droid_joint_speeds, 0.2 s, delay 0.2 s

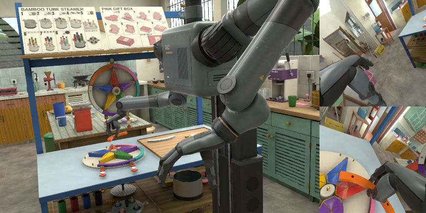R joints -28 27 41 88 38 -49 1, 214 -722 923, 0 2 -100, 69 -73 -1, 14, tips 16 31 123, 25 62 124, 6 61 124, -14 42 56. L joints 49 134 -97 134 -159 -17 -123, 300 368 1083, 18 -10 -98, -86 47 -20, 96, tips 17 13 122, 29 -106 123, 6 -107 125, -18 -107 121. Torso joints 852. Base. Camera 602 953 1381, -38 -91 -18, -92 39 -7

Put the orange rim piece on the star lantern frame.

[0.69, 0.13, -0.13, -0.70, -0.72, 0.02, 0.66, 1.00, 0.000, 0.000, 0.000, 0.000, 0.000, 0.000, 0.000, 0.000, 0.000, 0.000, 0.000, 0.000, 0.00, 0.01, -0.01, 0.00, 0.00, -0.01, -0.01, 0.00, 0.000, 0.000, 0.000, 0.000, 0.000, 0.000, 0.000, 0.000, 0.000, 0.000, 0.000, 0.000, 0.000, 0.000, 0.000, 0.00]
